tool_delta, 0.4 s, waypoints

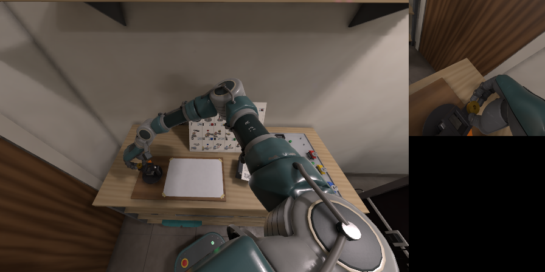R -307 582 309, 0 100 -1, -96 0 -29, 18, tips 13 31 124, 24 64 125, 6 63 125, -10 42 56, -22 42 51. Base. Head -29 50. Camera 708, 0 77 64, 100 0 0

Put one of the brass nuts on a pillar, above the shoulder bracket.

R500498502500500536485t504513497i498491497m500496498r500500500l500500500 B500500500 E500500
